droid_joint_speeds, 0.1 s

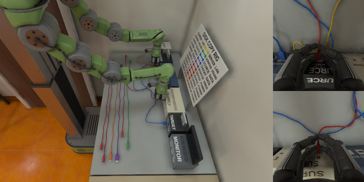R joints -10 38 -3 56 142 115 63, 596 -101 847, -5 0 -100, 0 100 0, 0, tips 19 -4 146, 18 5 148, -18 9 145, -18 -12 146. L joints 7 24 24 41 146 107 49, 601 262 847, 1 0 -100, 0 100 0, 0, tips 18 3 144, 18 -8 146, -18 -11 146, -18 13 147. Torso joints 794. Base. Camera 420 -720 1677, 3 63 -77, 100 -1 2

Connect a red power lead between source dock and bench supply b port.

[0.00, 0.01, 0.00, -0.01, 0.00, 0.00, 0.01, 1.00, 0.000, 0.000, 0.000, 0.000, 0.000, 0.000, 0.000, 0.000, 0.000, 0.000, 0.000, 0.000, 0.00, 0.01, 0.00, -0.01, 0.00, 0.00, 0.00, 0.82, 0.001, 0.031, 0.007, 0.000, 0.000, 0.000, 0.000, -0.014, 0.005, 0.000, 0.016, 0.004, 0.000, 0.000, 0.000, 0.00]
